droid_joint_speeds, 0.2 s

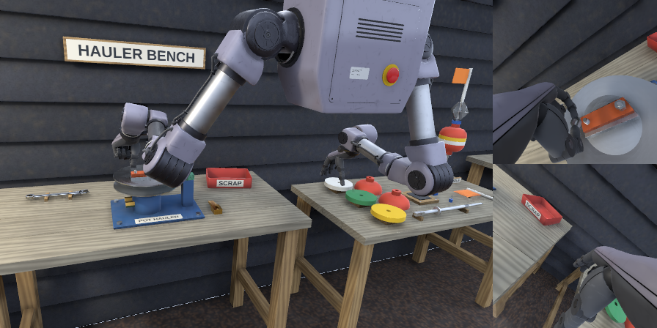R joints -27 6 129 3 -65 4, 331 -291 143, 0 0 -100, 100 0 0, 96, tips 15 -12 123, 26 105 124, 5 106 125, -16 106 122, -40 102 103. L joints 0 32 103 22 -65 18, 493 447 180, 1 0 -100, -99 -17 -1, 4, tips 15 -32 108, 22 -58 109, 5 -45 63, -12 -43 56, -28 -40 51. Torso joints 578. Base. Camera -671 551 580, 86 -40 -31, -40 -92 8

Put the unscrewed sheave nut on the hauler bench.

[0.01, 0.03, 0.00, 0.01, 0.00, 0.02, 0.00, 0.000, 0.000, 0.000, 0.000, 0.000, 0.000, 0.000, 0.000, 0.000, 0.000, 0.000, 0.000, 0.000, 0.000, 0.000, -0.64, 0.82, 0.22, 0.55, 0.55, 0.33, 1.00, 0.000, 0.000, 0.000, 0.000, 0.000, 0.000, 0.000, 0.000, 0.000, 0.000, 0.000, 0.000, 0.000, 0.000, 0.000, 0.000, 0.000, 0.000, 0.00]
